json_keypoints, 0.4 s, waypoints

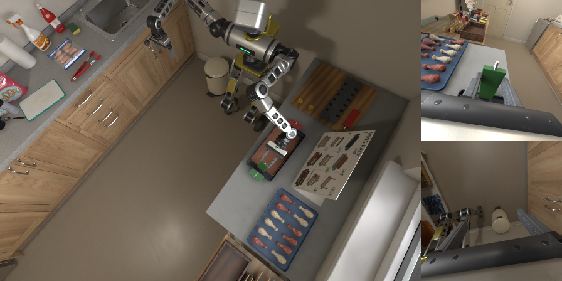R 308 -458 282, 0 0 -100, 0 -100 0, 110. L 544 418 162, 90 -8 -42, -9 -100 -1, 43. Base. Camera 858 397 1281, -21 -26 -94, -58 81 -9
{"right": {"points": [307.8, -458.0, 402.1, 308.0, -393.2, 282.1, 307.9, -523.2, 282.2]}, "left": {"points": [436.2, 427.0, 212.5, 541.6, 386.0, 161.5, 547.4, 449.2, 162.0]}, "base": [0.0, 0.0, 0.000]}

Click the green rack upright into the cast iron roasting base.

{"left": {"points": [435.5, 427.2, 194.6, 541.5, 391.2, 143.9, 546.3, 444.4, 144.3]}, "base": [0.1, 0.0, 0.000]}
